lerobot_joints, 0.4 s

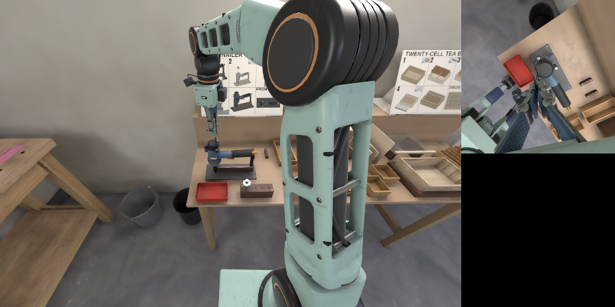R joints -14 23 14 81 -6 78 132, 500 208 1104, 0 -1 -100, 97 -24 0, 3. Torso joints 333. Base. Camera 2 136 1473, 72 1 -70, 2 -100 0
{"j1.pos": -13.6, "j2.pos": 22.7, "j3.pos": 14.4, "j4.pos": 80.6, "j5.pos": -5.8, "j6.pos": 77.9, "j7.pos": 132.2, "grip.pos": 2, "t1.pos": 332.5, "forward.pos": 0.0, "left.pos": 0.0, "turn_left.pos": 0.0}

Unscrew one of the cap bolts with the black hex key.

{"j1.pos": -7.6, "j2.pos": 23.0, "j3.pos": 22.9, "j4.pos": 81.4, "j5.pos": -9.1, "j6.pos": 78.0, "j7.pos": 79.9, "grip.pos": 0, "t1.pos": 332.4, "forward.pos": 0.0, "left.pos": 0.1, "turn_left.pos": 0.0}
